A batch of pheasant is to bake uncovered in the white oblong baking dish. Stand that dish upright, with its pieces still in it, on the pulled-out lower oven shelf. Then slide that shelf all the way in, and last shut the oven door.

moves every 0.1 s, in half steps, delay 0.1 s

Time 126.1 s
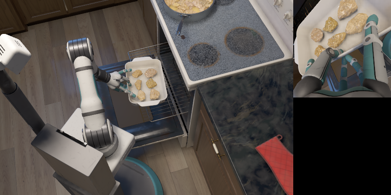C559 R453897513572568511432573489018t500493645i594466643m505522648r494521649l408467644e417760467

R506584549501492486500
R506584549501492486500
R506584547503492486500
R506582545503492488500
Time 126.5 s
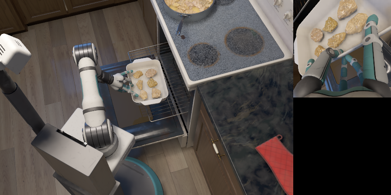C559 R454917525572568514433573485018t500493645i594466643m505522648r494521649l408467644e417780476

R507572539503494488500
R508556529503494486500
R504536518
R503520512503496486500
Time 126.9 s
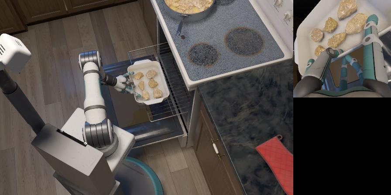C559 R456933534570569517434573482018t500493645i594466643m505522649r494522649l408467644e419799481

R502506504
hold
hold
hold
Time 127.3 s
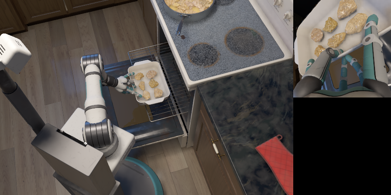C559 R456939537570569519434573480018t500493645i594466643m505522649r494522649l408467644e419804481

R508494499
R520500500
R534508501
R544514504
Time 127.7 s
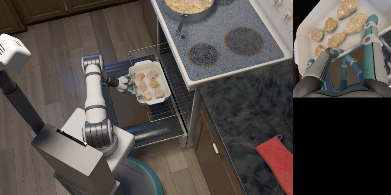C559 R458940537570569519434573480018t500493645i594466643m505522649r494522649l408467644e421805481

R558522507
R565526509
R560526507
R548524504
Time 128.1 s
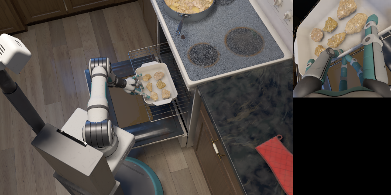C559 R471947539570569519434573480018t500493645i594466643m505522649r494522649l408467644e429812482

R532520505
R520516504
R510512501503500488500
R506508500503500490500
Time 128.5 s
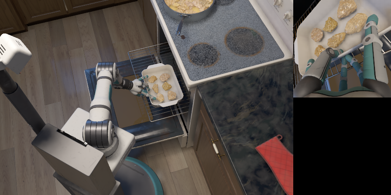C559 R479954540570569519434573480018t500493645i594466643m505522649r494522649l408467644e434820481

R502504500502500494500
R500500498500500496500
R500496498500500496500
R500496498500500496500
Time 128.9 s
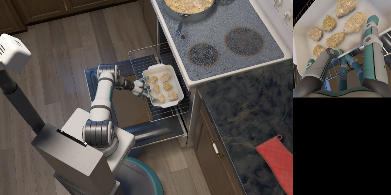C559 R480957541569570518433571480015t500494645i595467643m505519648r494519648l408467644e435823481

hold
hold
R502504498501500506500t500516489m492482489r508482489
Rt500506497i501500499m498494497r503494497l500501500
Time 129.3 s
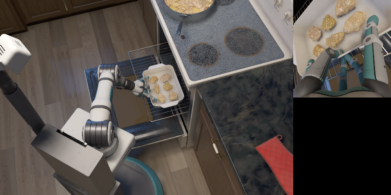C559 R480957541568571518432570480014t500494645i595467643m505518648r494518648l408467644e436822481

R500502496500500500500t500499500i500501500m500501500r500501500l501500500
Rm500502500r499502500l500499500
Rt500499499i502500499m500502500
Rt500499500m500502500r500502500
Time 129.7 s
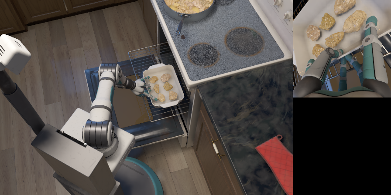C559 R480957541565574518429567480015t500492645i593468644m507518648r493518648l408467644e437821481

Rt500495500i504500498m502502500r498502500l496500498
Rt500489501i511498493m505503500r496503500l494500497
Rt500486501i517497488m509505499r493505499l486498491
Rt500489501i515498489m510506499r491505499l486499490
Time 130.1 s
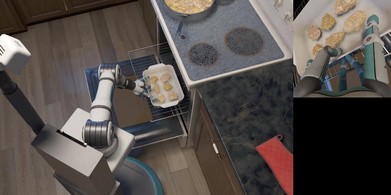C559 R480957541565573519429568480021t500487645i596467642m508519647r491519647l404466642e437822481

Ri511498491m509505499r491505499l488499491
Ri504499496m507504500r493504500l494499495
R500498496i503499497m506503501l494498494
R500486496m504503502r497503502l496498496
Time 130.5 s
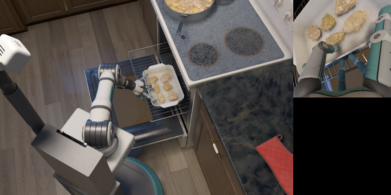C559 R480957541566573519429568480036t500476646i611464631m517522645r483522645l391465633e437822481

R500470496i503499497
R500452498i504498496m497499501r502499501l496499496
R500442498m495497500r504497500l498499498
R500440498m494496500r505496500
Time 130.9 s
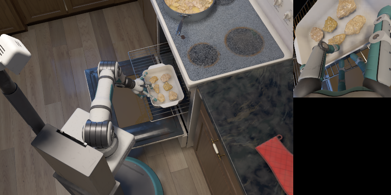C559 R480952541565573519429568480042t500476646i610464632m520524647r481524647l388464630e437816482

R498444496498498498500m496495500r504496500
R492454495492492497500m497494499
R487466493486486495500i501500499r502496499
R481480490481480492500m499499499r500499499
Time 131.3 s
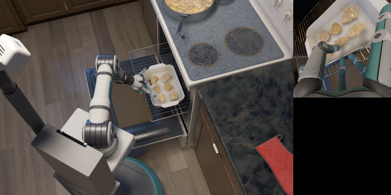C559 R479941540565573519431568477034t500476646i612463630m515521647r485521647l387463629e436804482

R477488490477476492500
R475492488477476492500r500501500
R473492488477476492500
R475492488477474492500
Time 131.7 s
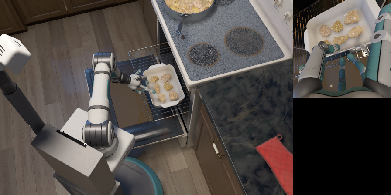C559 R475938539566573518438567458031t500476646i611464631m514519646r486519646l387463629e433801482

R475490490477474492500
R475492488477474492500
R475492488477474492500
R473492488477474492500
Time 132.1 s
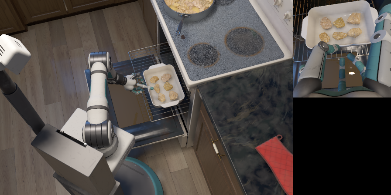C559 R469937536567572518455559434032t500476646i611464631m514519646r486520646l387463629e429799482

R473492488477476492500
R475492488477476492500
R475490490477474492500
R475490490477474492500
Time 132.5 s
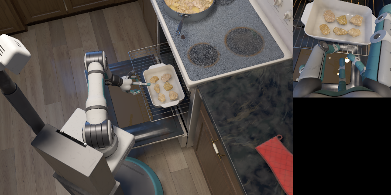C559 R463935534568571518472548417032t500476646i611464631m514519646r486520646l387463629e424798481

R475492488477476492500
R473492488477476492500
R475492488477476492500
R479494490480478494500
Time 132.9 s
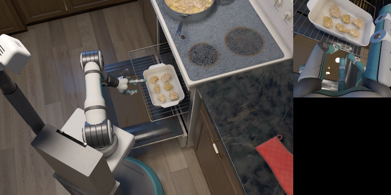C559 R457934532569570519492533406032t500476646i611464631m514519646r486520646l387463629e420796480

R485494491484484495500
R492494495490492497500
hold
R500498500
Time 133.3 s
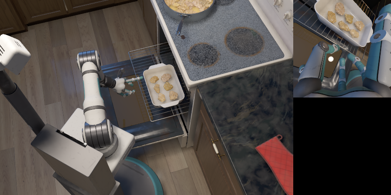C559 R454933531569570519505522402032t500476646i611464631m514519646r486520646l387463629e417795480

hold
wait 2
R500500498
R500502498
hold
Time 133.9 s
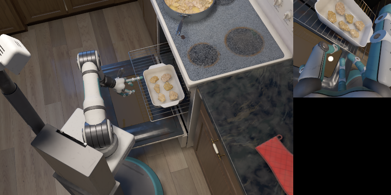C559 R454933531569570519504522402032t500476646i611464631m514519646r486520646l387463629e417795480

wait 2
Rt500501500i500501500m500500501r500500501l503501503
Rt500512500i488505510m500500503r501500503l515507512
Rt500532495i454517524m500500507r497506508l551521527
Rt500542487i435525523m500501508r499505508l569528524
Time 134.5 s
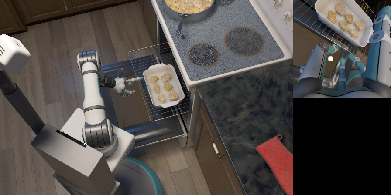C559 R453933531569570519504522402032t500477646i609465632m514520647r486520647l389464631e417796480

Rt500535484i437524514m500501505r503499504l565526513
Ri459516503m497497501r504496501
Rt500508494m499499500
Rt500501500i479506496m494492497r506491497l519506496
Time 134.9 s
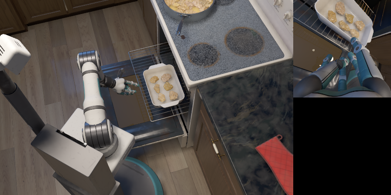C559 R453933531569570519504522402034t500522632i540491657m515521655r486523655l462494657e417796480

Rt500492505i447514471m472461467r528458465l551511472
Rt500485505i435516410m466453405r532452403l565514409
Rt500473505i479504374m493489373r507491371l522505372
Rt500472502i500510375m500505378r500509376l499513374
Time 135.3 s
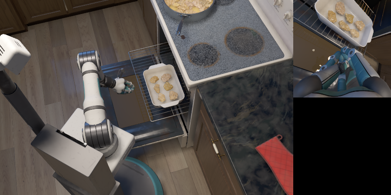C559 R453933531569570519504522402004t500521634i505490647m504499643r495500643l497490646e417796480

Rt500477505i501517380m501510382r499514380l498518377
Rt500485507i506519385m501514386r500519384l493521381
Rt500482514i503521391m502517388r501520386l492523386
Rt500480518i506519392m503515390r502520388
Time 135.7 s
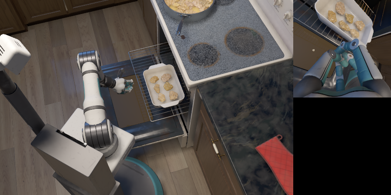C559 R453933531569570519504522402007t500513618i506480631m504490631r495490632l497481631e417796480

R502500498t500480519i505520394m504517391r502519389l491522389
R502508498i504520394m504515392r503519389l490522389e500512500
R500522498t500479520i507520394m505516391r504520390l490522390e500526500
R500534498t500479520i508519393m506515392r504519390l489522390e498538500
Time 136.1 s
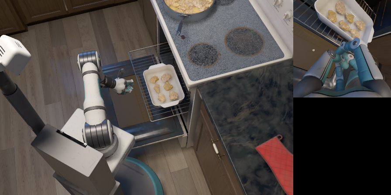C559 R454934531569570519504522402007t500513614i506480629m504491629r494491630l496481629e417797480

R500544498t500482518i509519394m507517392r506520390e498548500
R500554498i508520395m508514393r506520390l488523390e500558502
R500550498i509520396m508517392r508520391l488523391e498552500
R500540498t500482520i508520396m510517392r509520391e500544500
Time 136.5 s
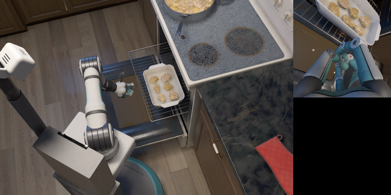C559 R454946531569570518504521402007t500512611i506480627m503490628r493490628l496481627e417807480

R500540498t500481520m509517393r511520392e500542500
R500536498t500480521i507522395m510517393r511520392e500538500
R500532500t500483520i509521397m508515394r512519393e500536500
R500530500t500479523i507522396m511518393r512521393e498532498
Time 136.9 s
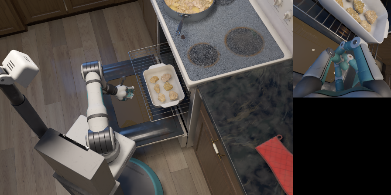C559 R454954531569570519504522402007t500511610i506479626m503490627r493489627l495480626e417816480

R500536498t500483521i508521398m510517394r512520393l489524393e500540500
R502536498t500480522i507522396m511518394r513520395l488524393e500540500
R502536498t500479523i508521398m510517394r514520393e500540500
R500536498t500480520i506522397m510517395r512521393e500540500
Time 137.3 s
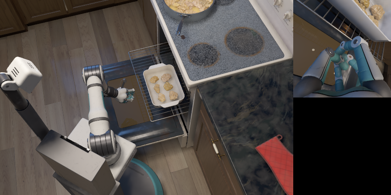C559 R454963531569570519504522402007t500510609i507479625m502490626r492488626l495480625e417824480

R500536498t500480522i507520399m512518395r514519393e498540500
R500532498t500483522i506521397m510517395r513521395l489525395e500536500
R500522500t500481524i508520399r512522394l489524395e500526498
R500510500t500483523i506521398r513522395l489525395
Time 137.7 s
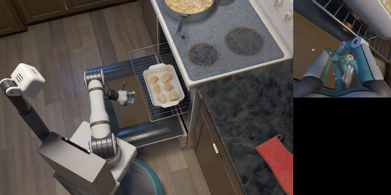C559 R454970531569570519504522402006t500509603i507480624m502491625r492488625l495479623e417832480

R500500498t500480525i508520399m510517396r512521394l489524396
Rt500482524i507520399r513521396l492525397
Rt500480526i509519398m511515397r513521395l490525396
Rt500482526i506521399m511516397r513521397l492525398
R502500498t500480527i508519401m510516398r513521396
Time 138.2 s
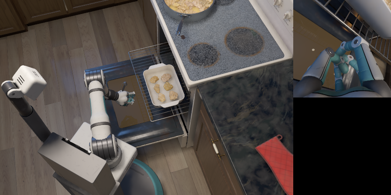C559 R454971531569570519504522402005t500509601i507481622m502492623r491489623l494480621e417833480

R512500501t500482527i507521400m510516397r514521397l490524398
R526498504t500480528i510518400m510514400r513521397l491524398
R540498507t500482527i506520400m510515400r514520398l493525400
R549498510t500480528i508519402m511516399r514519398l495525399
